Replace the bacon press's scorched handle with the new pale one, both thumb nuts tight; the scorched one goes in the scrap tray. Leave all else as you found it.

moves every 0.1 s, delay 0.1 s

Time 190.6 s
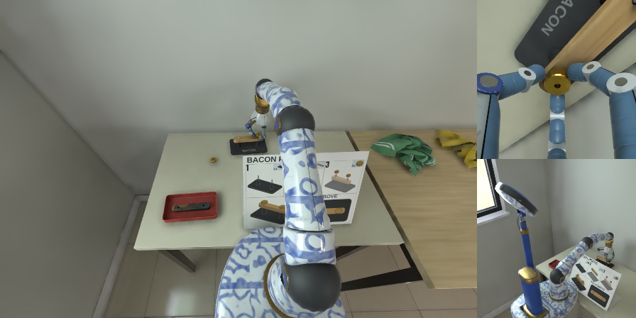C552 R527662418500600500463500593029t500478646i520511646m481512646e536578340 E499552

R500500500500467500500
Ri501501500
R500500500500498500500m499500500
hold
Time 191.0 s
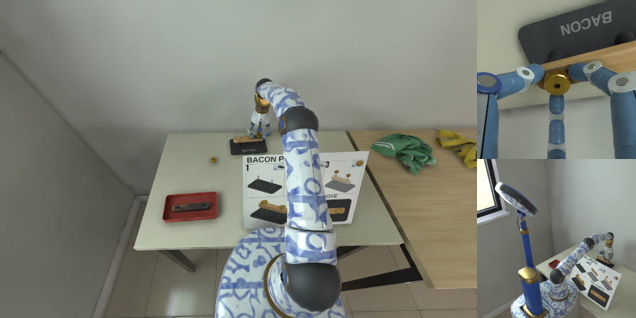C552 R527662418500600500423500564032t500476646i521512647m480512646e538579340 E499552

Rt500499500
Rt500502500i497499500m501499500
R500500500500501500500t500504500i496498500m503498500
R500500500500502500500i496498500
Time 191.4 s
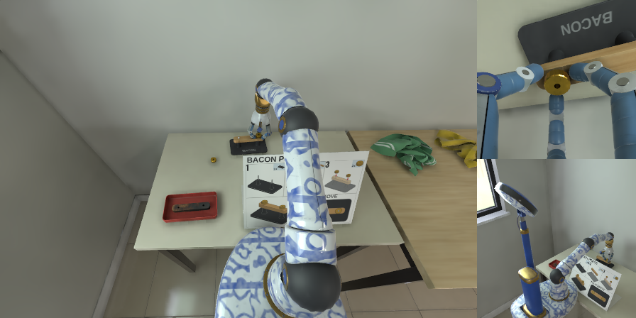C552 R527663418500600500423500563031t500476646i521512647m479512646e538579340 E499552

R500500500500503500500t500504500i496498500m504498500
R500500500500504500500t500504501i499500500
R500500500500508500500t500502499i495497498m504498498
R500500500500512500500t500507496i488493494m510494495
